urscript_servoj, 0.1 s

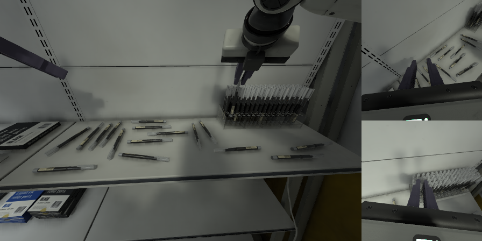R joints 121 20 -84 89 71 -94 71, 590 -75 1278, 76 -7 -64, -8 -100 1, 9. L joints 101 82 -37 105 103 -103 12, 405 405 1314, 71 -23 -67, -31 -95 0, 30. Torso joints 373. Base. Head 13 31. Camera 158 20 1366, 83 20 -51, 23 -97 0
servoj([2.1098, 0.3464, -1.4581, 1.5601, 1.2325, -1.6322, 1.2415]) # right
rq_move(236) # right
servoj([1.7646, 1.4262, -0.6516, 1.8244, 1.7902, -1.7998, 0.2070]) # left
rq_move(196) # left
set_torso([0.373])
set_base([0.000, 0.000, 0.0000])
set_head([0.2296, 0.5403])

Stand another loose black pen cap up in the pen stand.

servoj([2.0860, 0.3566, -1.4653, 1.5933, 1.2202, -1.6280, 1.2686]) # right
rq_move(255) # right
servoj([1.7650, 1.4258, -0.6517, 1.8247, 1.7896, -1.8006, 0.2076]) # left
set_base([0.000, 0.000, 0.0001])
